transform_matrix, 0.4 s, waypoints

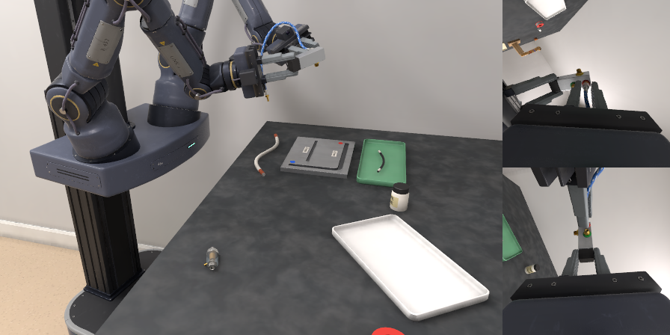R 493 36 282, 93 31 20, -14 -19 97, 28. L 511 109 302, 80 -60 1, 52 70 50, 19. Camera 892 -901 504, -43 80 -43, 88 47 -2
right matrix: -0.339 -0.141 0.930 0.493 0.932 -0.189 0.311 0.036 0.132 0.972 0.196 0.282; gripper: 0.028
left matrix: 0.302 0.515 0.802 0.511 0.394 0.698 -0.597 0.109 -0.868 0.497 0.007 0.302; gripper: 0.019

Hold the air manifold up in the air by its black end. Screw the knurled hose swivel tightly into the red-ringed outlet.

right matrix: -0.339 -0.144 0.930 0.493 0.931 -0.191 0.310 0.036 0.133 0.971 0.198 0.282; gripper: 0.000
left matrix: 0.304 0.515 0.802 0.511 0.389 0.701 -0.598 0.109 -0.869 0.494 0.012 0.302
